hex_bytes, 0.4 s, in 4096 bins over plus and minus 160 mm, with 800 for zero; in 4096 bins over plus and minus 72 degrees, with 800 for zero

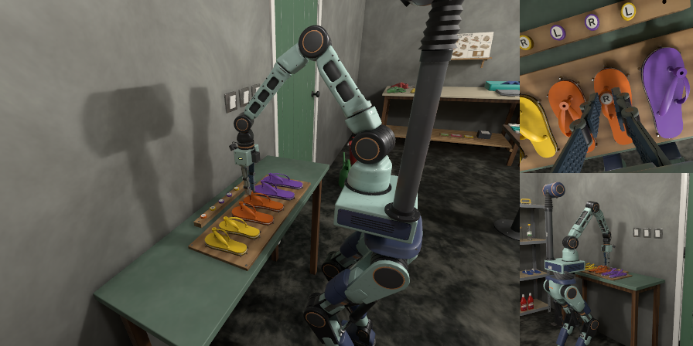R -72 536 961, 0 100 -1, 47 0 88, 21. Base. Camera 612, -2 44 90, 100 6 0

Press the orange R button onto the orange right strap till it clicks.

8017FC8EF800800800FF2800800800
